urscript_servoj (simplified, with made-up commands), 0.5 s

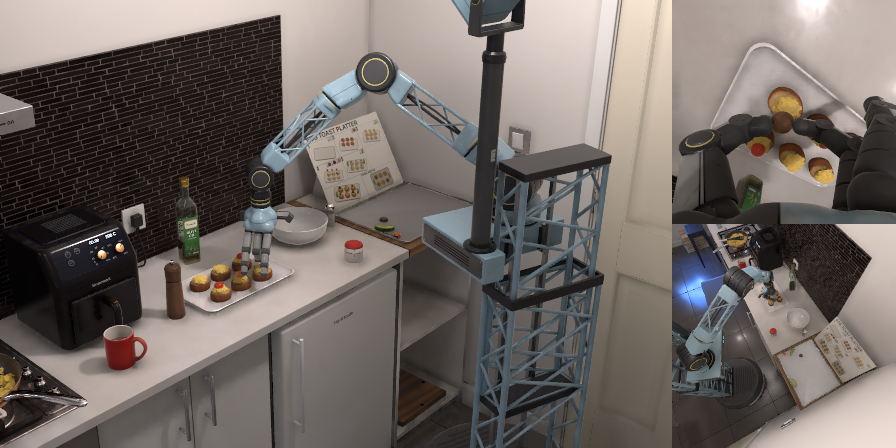R joints -34 54 25 88 -29 45 -71, 542 577 80, 0 0 -100, -79 61 0, 24, tips 0 -26 158, 30 109 169, 0 21 159, -30 109 169. Torso joints 653. Camera -1778 1578 1354, 80 -43 -42, -48 -88 0
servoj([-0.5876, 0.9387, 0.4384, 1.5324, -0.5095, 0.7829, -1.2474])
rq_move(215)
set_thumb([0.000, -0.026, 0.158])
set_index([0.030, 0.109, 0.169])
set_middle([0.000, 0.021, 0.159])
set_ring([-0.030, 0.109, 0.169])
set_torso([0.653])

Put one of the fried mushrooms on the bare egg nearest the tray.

servoj([-0.6027, 0.9640, 0.4297, 1.5198, -0.5192, 0.7630, -1.2383])
rq_move(240)
set_thumb([0.000, -0.024, 0.157])
set_middle([0.000, 0.018, 0.159])
